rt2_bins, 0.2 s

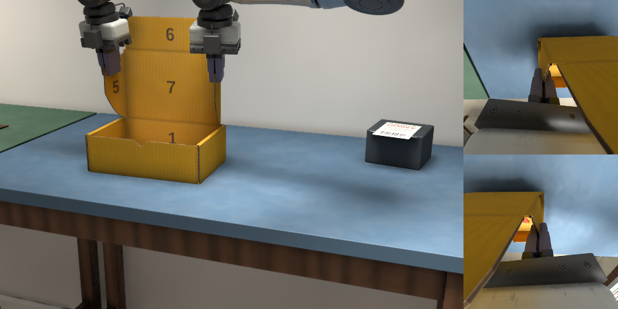R 432 -101 200, 16 4 -99, 21 -98 0, 2. L 426 140 199, 16 -3 -99, -17 -99 0, 2. Base. Camera -712 -551 413, 90 33 -30, 34 -94 0

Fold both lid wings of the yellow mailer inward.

0 127 133 128 128 128 101 255 127 123 128 128 128 155 254 128 128 128
